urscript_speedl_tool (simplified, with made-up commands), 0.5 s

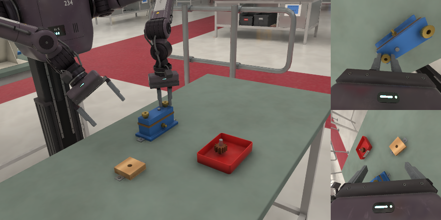R -207 375 837, 61 76 -21, -79 56 -27, 110. L -30 457 1058, 0 100 0, -99 0 -16, 26. Base. Camera 552, -3 42 91, 100 6 0

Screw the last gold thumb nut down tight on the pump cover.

right: speedl(in_tool([0.000, 0.000, -0.001, 0.00, 0.00, 0.00]), a=5)
right: rq_move(1)
left: speedl(in_tool([-0.001, 0.000, 0.000, -0.01, 0.00, 2.05]), a=5)
left: rq_move(255)
set_base([0.000, 0.000, 0.000])
